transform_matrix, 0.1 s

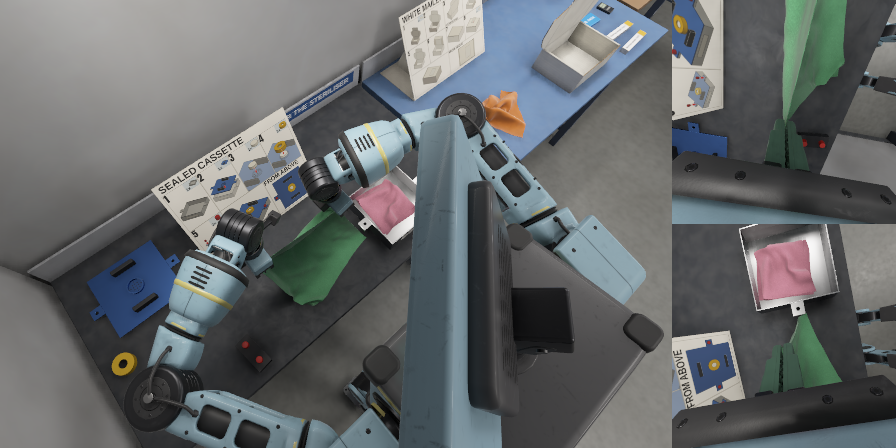R 453 -92 219, 1 -33 -94, -100 -2 0, 2. L 452 176 219, 1 2 -100, -100 2 -1, 2. Base. Camera 114 231 1089, 31 -29 -91, -65 -76 2
right matrix: 0.015 -1.000 0.008 0.453 -0.943 -0.017 -0.334 -0.092 0.334 -0.003 -0.943 0.219; gripper: 0.002
left matrix: -0.020 -1.000 0.007 0.452 -1.000 0.020 0.016 0.176 -0.016 -0.006 -1.000 0.219; gripper: 0.002
base: 0.000 0.000 0.000

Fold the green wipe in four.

right matrix: 0.017 -1.000 0.002 0.422 -0.941 -0.016 -0.337 -0.081 0.337 0.004 -0.941 0.248; gripper: 0.000
left matrix: -0.021 -1.000 -0.001 0.421 -1.000 0.021 0.017 0.188 -0.017 0.002 -1.000 0.248
